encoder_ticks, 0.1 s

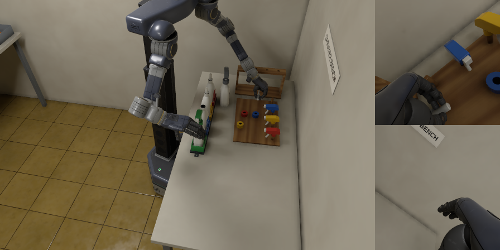R joints 87 43 -22 91 80 -99 -49, 382 -502 412, 39 15 -91, 85 31 42, 96, tips 15 -12 123, 21 106 124, 4 106 125, -13 107 122, -28 104 102. L joints 80 47 -123 91 10 -48 69, 430 269 65, -6 -6 -100, -96 -27 7, 9, tips 15 -33 125, 24 -58 125, 6 -58 126, -10 -42 57, -22 -41 52. Torso joints 700. Base. Camera 821 -1241 1331, -37 60 -71, 87 50 -3
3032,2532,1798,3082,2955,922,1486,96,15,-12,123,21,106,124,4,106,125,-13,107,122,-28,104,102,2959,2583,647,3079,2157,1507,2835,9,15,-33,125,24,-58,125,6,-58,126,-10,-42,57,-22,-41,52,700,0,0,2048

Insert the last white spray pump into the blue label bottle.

3032,2532,1798,3082,2955,922,1486,96,15,-12,123,21,106,124,4,106,125,-13,107,122,-28,104,102,2937,2645,657,3143,2288,1487,2776,0,16,-43,122,23,-53,124,6,-54,124,-10,-42,56,-21,-41,52,700,0,0,2048
